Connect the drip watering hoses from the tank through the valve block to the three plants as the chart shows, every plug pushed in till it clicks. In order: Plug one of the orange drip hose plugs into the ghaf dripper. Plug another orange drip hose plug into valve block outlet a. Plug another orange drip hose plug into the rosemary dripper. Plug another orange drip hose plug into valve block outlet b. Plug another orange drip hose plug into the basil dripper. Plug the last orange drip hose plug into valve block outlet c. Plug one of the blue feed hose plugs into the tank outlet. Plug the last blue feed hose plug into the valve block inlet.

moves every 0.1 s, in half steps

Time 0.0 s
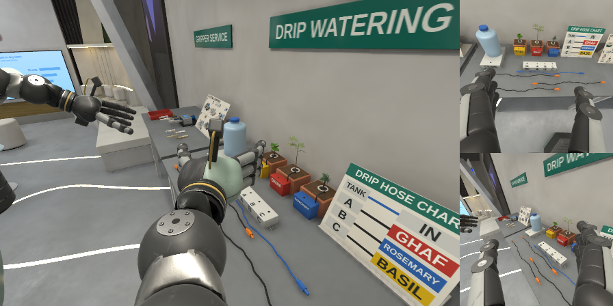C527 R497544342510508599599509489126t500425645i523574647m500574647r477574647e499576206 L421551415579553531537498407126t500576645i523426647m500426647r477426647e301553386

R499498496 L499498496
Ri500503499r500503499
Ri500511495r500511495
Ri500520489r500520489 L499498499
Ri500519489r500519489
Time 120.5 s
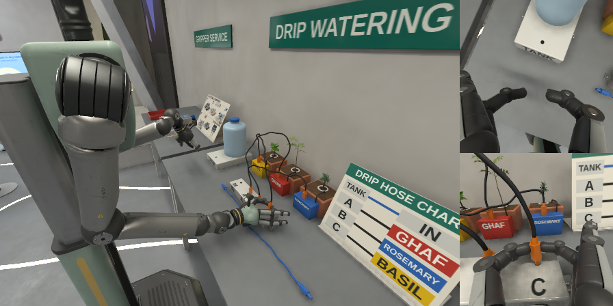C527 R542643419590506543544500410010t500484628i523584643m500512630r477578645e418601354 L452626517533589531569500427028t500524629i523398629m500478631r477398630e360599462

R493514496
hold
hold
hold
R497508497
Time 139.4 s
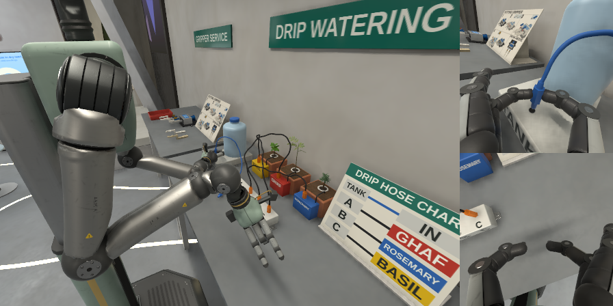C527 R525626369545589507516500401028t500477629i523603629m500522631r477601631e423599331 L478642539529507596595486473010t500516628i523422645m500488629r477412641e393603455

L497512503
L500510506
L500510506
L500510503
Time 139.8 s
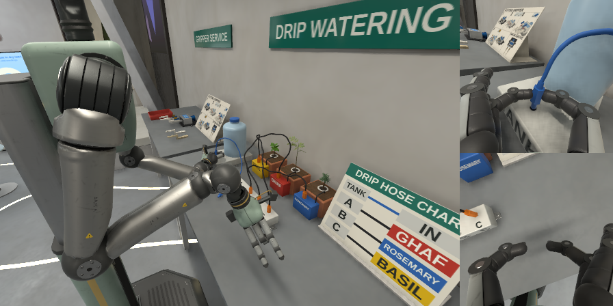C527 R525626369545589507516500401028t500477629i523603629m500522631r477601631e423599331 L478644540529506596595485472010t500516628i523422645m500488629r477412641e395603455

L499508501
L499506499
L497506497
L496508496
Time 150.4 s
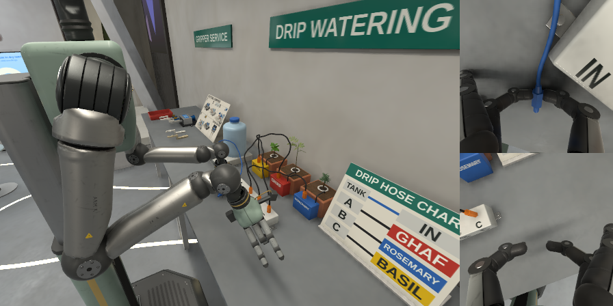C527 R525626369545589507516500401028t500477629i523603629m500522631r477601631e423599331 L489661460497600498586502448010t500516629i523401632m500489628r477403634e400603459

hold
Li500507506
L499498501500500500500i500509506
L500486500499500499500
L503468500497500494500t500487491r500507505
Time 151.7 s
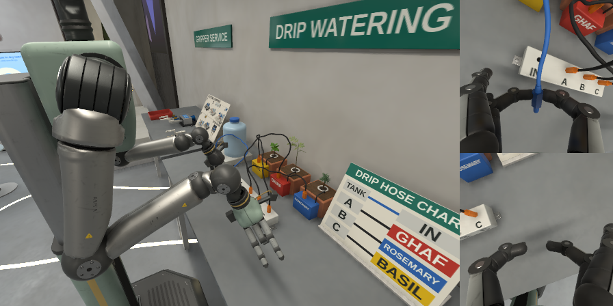C527 R525626369545589507516500401028t500477629i523603629m500522631r477601631e423599331 L497636464551586504556470423010t500516629i523422645m500489628r477417643e379603461

L523484508533520449500e448482608
L523490508535516453500
L524496512539508454500
L526498511545500454500t500486490m500516493r500502501
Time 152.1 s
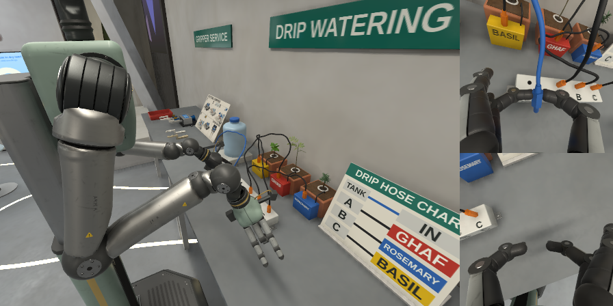C527 R525625369545589507516500401028t500477629i523603629m500522631r477601631e423599331 L504632467579559515535476410010t500516629i523423645m500489628r477418644e372600478

L526502511545492454500
L528506511543486456500
L527508510539484460500
L524508507531484466500e549512458
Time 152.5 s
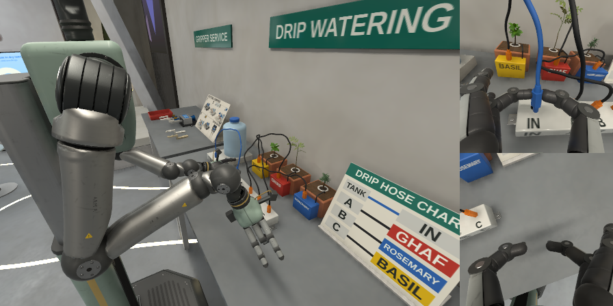C527 R525626369545589507516500401028t500477629i523603629m500522631r477601631e423599331 L511632470591524535538493408010t500516628i523423645m500488629r477420645e376602470

L521510507522488474500
L518510507514492483500
L511506505506494491500
hold
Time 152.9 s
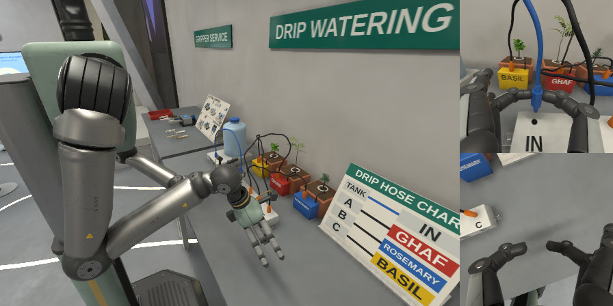C527 R525626369545589507516500401028t500477629i523603629m500522631r477601631e423599331 L515634471590506543543498410010t500516628i523423645m500488629r477420645e384603464

hold
hold
hold
L496508499501500501500
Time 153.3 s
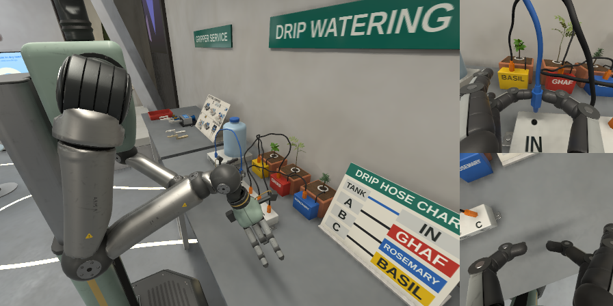C527 R525626369545589507516500401028t500477629i523603629m500522631r477601631e423599331 L515634471590507543544498410010t500516628i523423645m500488629r477420645e384603464

L494516497
L494522497501500501500
L494524497501500501500
L497518497503500500500
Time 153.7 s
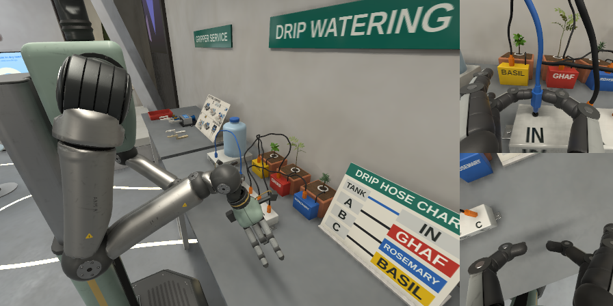C527 R525626369545589507516500401028t500477629i523603629m500522631r477601631e423599331 L514639470590507544544500410010t500516628i523423645m500488629r477420645e385603462

L500514500
L501512501
L503510503
L503510503
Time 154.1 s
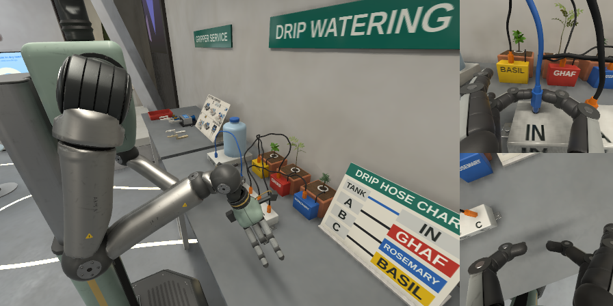C527 R525626369545589507516500401028t500477629i523603629m500522631r477601631e423599331 L515642471590506544544501410010t500516628i523423645m500488629r477420645e387603461

L503510503
L499508501
L496506499
L493508499
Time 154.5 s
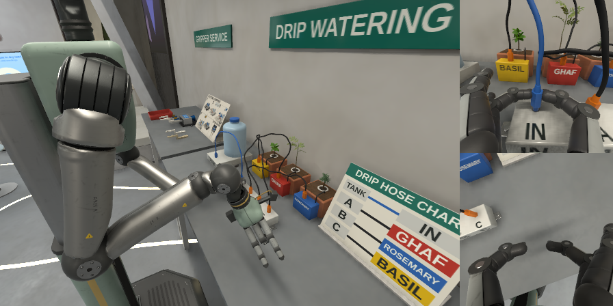C527 R525626369545589507516500401028t500477629i523603629m500522631r477601631e423599331 L515644471590506544544501410010t500516628i523423645m500488629r477420645e388603460

L493508499
hold
L496504499
hold
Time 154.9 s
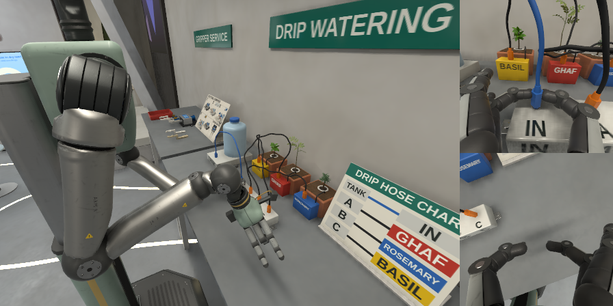C527 R525626369545589507516500401028t500477629i523603629m500522631r477601631e423599331 L515645471590506544544501410010t500516628i523423645m500488630r477420645e388603460

hold
hold
L496502499500500503500
L496506499499500504500
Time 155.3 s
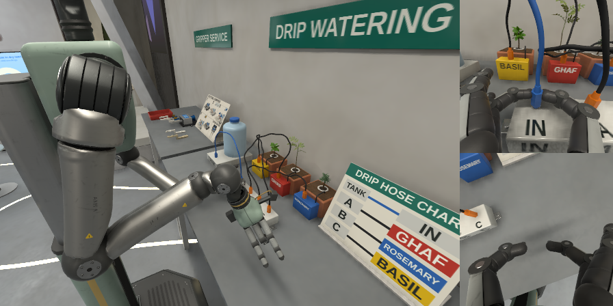C527 R525626369545589507516500401028t500477629i523603629m500522631r477601631e423599331 L515645471590507544544501410010t500516628i523423645m500488630r477420645e388603460

L494512500
L494516500
L496520499
L496522499
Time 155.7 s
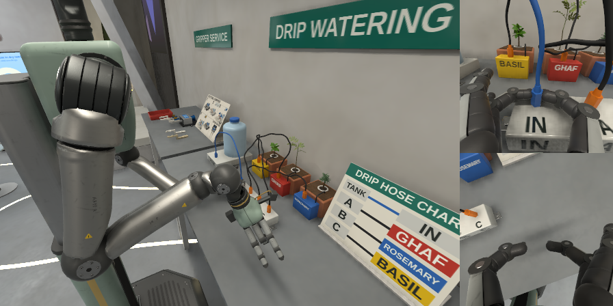C527 R525626369545589507516500401028t500477629i523603629m500522631r477601631e423599331 L515647471590508544544501410010t500515628i523423645m500488630r477420645e388603459

L497518500
L494514500t500488492m500518491
L494510500
L494506500
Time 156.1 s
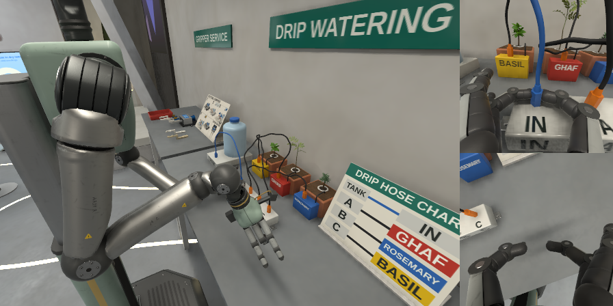C527 R525626369545589507516500401028t500477629i523603629m500522631r477601631e423599331 L515647471590508544544501410009t500515627i523423645m500488630r477420645e389603459

hold
L494506500
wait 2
L496504499t500494496m500510495
L496502499t500500499m500501500
L496500499t500501500m500500501
L496498499m500500499
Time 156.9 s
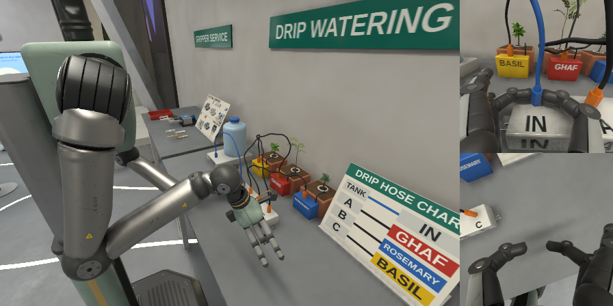C527 R525626369545589507516500401028t500477629i523603629m500522631r477601631e423599331 L514647470590508544544501410012t500517628i523423645m500487631r477420645e388604459

L499494499t500500499m500500499
L497492497t500501499m500500499
L489490495t500505500i500498499m500496499r500499499
L479490490t500508501i500487493m500491499r500488493e483498509
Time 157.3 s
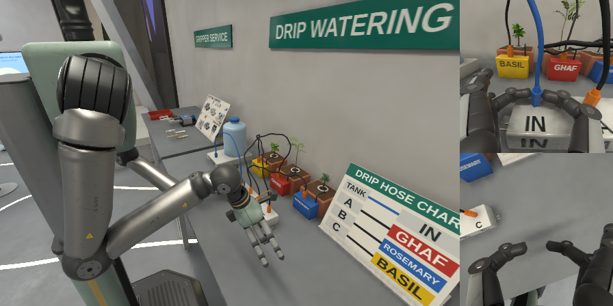C527 R525626369545589507516500401028t500477629i523603629m500522631r477601631e423599331 L514646470590508544544501410016t500518627i523423645m500484631r477420645e387603459

L467486485t500506501i500486492m500491499r500486492
L462480482500500500500t500503501i500486492m500495500r500487491
L464478482i500488491m500499501r500490492
L469480486t500500501i500489492m500501501r500491493
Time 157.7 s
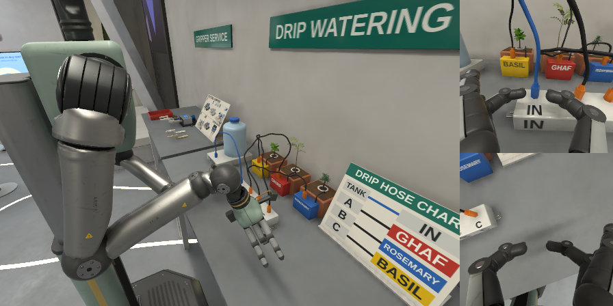C527 R525626369545589507516500401028t500477629i523603629m500522631r477601631e423599331 L507642466590509543543501410029t500524628i523406636m500477630r477405635e380603461

L476484490i500492494r500493494
L484488493m500501500r500496497
L491494497i500499499
L496498499r500497497
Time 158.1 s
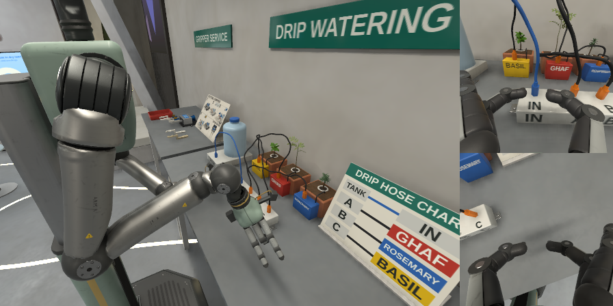C527 R525626369545589507516500401028t500477629i523603629m500522631r477601631e423599331 L503640465590509543543501410028t500524629i523398630m500478631r477399631e376603461

Lr500499498
Li500498498r500499499
L493498502r500497497
L476496505i500497497
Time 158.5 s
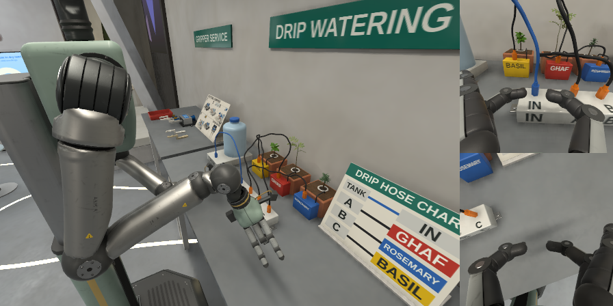C527 R525626369545589507516500401028t500477629i523603629m500522631r477601631e423599331 L503640465590509543543501410028t500524629i523400631m500478631r477400631e376603461

L455492512497498503500r500497497
L430486524493494513500i500497497r500497497
L413482538488490521500e421478535
L406480551482486530500
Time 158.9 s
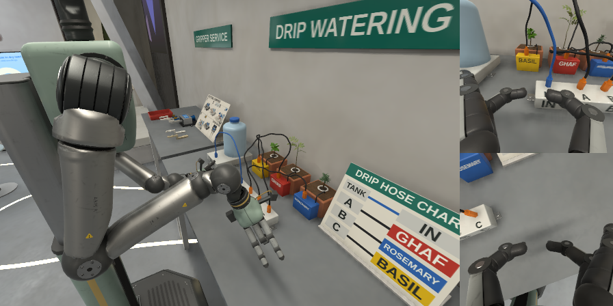C527 R525626369545589507516500401028t500477629i523603629m500522631r477601631e423599331 L489637470587519546547501412028t500524629i523400631m500478631r477400631e363599466

L406478559478484537500t500502500m500498500
L408476566475482540500t500505500m500495500
L409474571474482541500t500509500m500492500e449472526
L412474576471482544500t500511503m500490503e465478527
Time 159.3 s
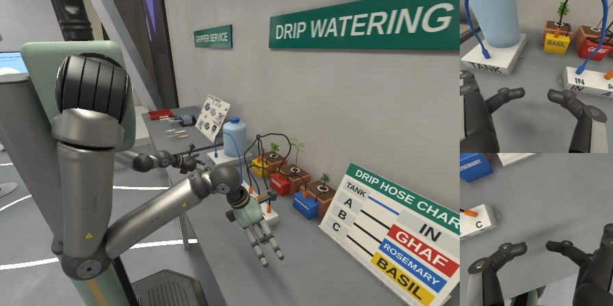C527 R525626369545589507516500401028t500477629i523603629m500522631r477601631e423599331 L469633484570551550558501418036t500528629i523400631m500474631r477400631e348593472

L418476579470482543500t500512507m500489507e482484524
L418476582467484543500t500512512m500489511e489486534
L423478576467488537500t500512513m500492511e491480541
L448482553476492524500t500511509m500490508e479488496
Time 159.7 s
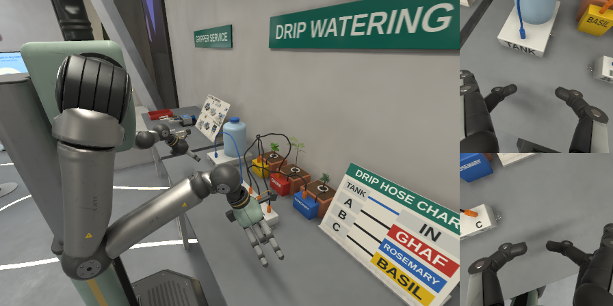C527 R525626369545589507516500401028t500477629i523603629m500522631r477601631e423599331 L451628501545580540566501425065t500542640i523400631m500459642r477400631e344588481

L471488533486494514500e479508421
L476492524492496509500e501520356
L475492523494496509500e530526343
L472494523493498507500e557522361
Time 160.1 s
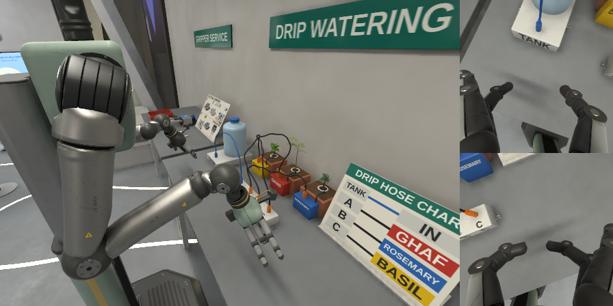C527 R525625369545589507516500401028t500477629i523603629m500522631r477601631e423599331 L445626507536587534568500427079t500550645i523400631m500453646r477400631e344591455

L473496524494498506500e569518386
L475496523e567512411
L483498514499500501500e538504456
hold
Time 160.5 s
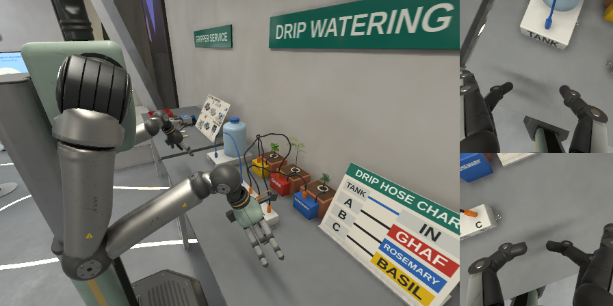C527 R525626369545589507516500401028t500477629i523603629m500522631r477601631e423599331 L440625510533589531568499427079t500549645i523400631m500453646r477400631e358594434

hold
hold
hold
hold
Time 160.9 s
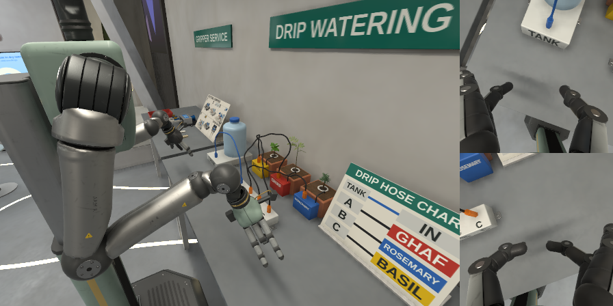C527 R525625369545589507516500401028t500477629i523603629m500522631r477601631e423599331 L440626511533589531568500427079t500549645i523400631m500453646r477400631e357594435

hold
hold
hold
hold
